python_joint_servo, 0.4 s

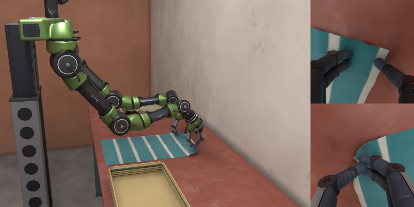R joints -10 31 72 -14 -63 -158, 718 -134 844, 4 1 -100, -98 17 -3, 0, tips 0 0 141, 12 3 145, -12 3 144. L joints -9 35 62 -13 -60 -158, 729 139 818, -3 -2 -100, 98 17 -3, 41, tips 0 30 145, 12 -29 146, -12 -29 147. Torso joints 588. Base. Camera 125 -1623 1539, 23 93 -28, 97 -24 0
right.servo_j([-0.173, 0.536, 1.262, -0.245, -1.101, -2.758])
right.gripper.move(0.000)
right.move_thumb(0.000, 0.000, 0.141)
right.move_index(0.012, 0.003, 0.145)
right.move_middle(-0.012, 0.003, 0.144)
left.servo_j([-0.153, 0.608, 1.075, -0.218, -1.047, -2.762])
left.gripper.move(0.041)
left.move_thumb(0.000, 0.030, 0.145)
left.move_index(0.012, -0.029, 0.146)
left.move_middle(-0.012, -0.029, 0.147)
torso.move(0.588)
base.move(0.000, 0.000, 0.000)

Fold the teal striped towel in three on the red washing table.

right.servo_j([-0.173, 0.535, 1.263, -0.245, -1.102, -2.758])
right.move_thumb(0.000, 0.011, 0.134)
right.move_index(0.012, -0.010, 0.138)
right.move_middle(-0.012, -0.009, 0.138)
left.servo_j([-0.153, 0.601, 1.083, -0.210, -1.065, -2.763])
left.gripper.move(0.034)
left.move_thumb(0.000, 0.025, 0.144)
left.move_index(0.012, -0.023, 0.145)
left.move_middle(-0.012, -0.023, 0.146)
